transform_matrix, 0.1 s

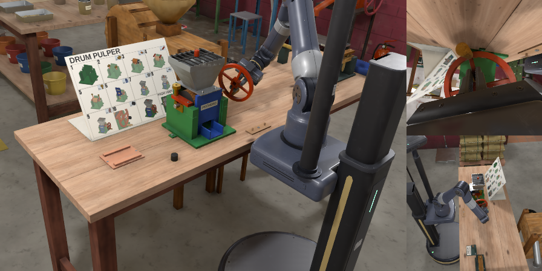R 439 -38 101, 0 86 -50, -90 -22 -38, 10. Base. Camera -574 1117 775, 61 -60 -51, -68 -74 6
matrix: 0.433 -0.901 0.002 0.439 -0.454 -0.216 0.864 -0.038 -0.778 -0.376 -0.503 0.101; gripper: 0.010
base: 0.000 0.000 0.000

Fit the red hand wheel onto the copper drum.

matrix: 0.206 -0.979 0.004 0.422 -0.443 -0.089 0.892 -0.031 -0.873 -0.186 -0.452 0.098; gripper: 0.000
